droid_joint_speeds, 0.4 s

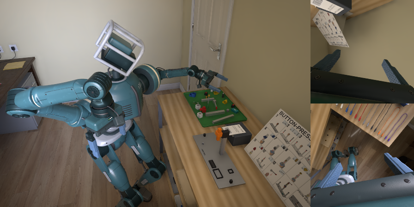R joints 2 132 25 98 -43 105 -156, 328 -351 436, 0 0 -100, 0 -100 0, 110. L joints -47 54 62 125 66 -35 -3, 420 504 266, 97 4 -25, 1 98 20, 110. Torso joints 346. Base. Camera 748 -670 916, -49 67 -56, 82 57 -4

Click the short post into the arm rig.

[0.00, 0.00, 0.00, 0.01, 0.00, 0.00, 0.00, 0.00, -0.34, -0.21, 0.53, 0.04, -0.11, -0.69, 0.62, 0.00, 0.002, 0.000, 0.000, 0.000]
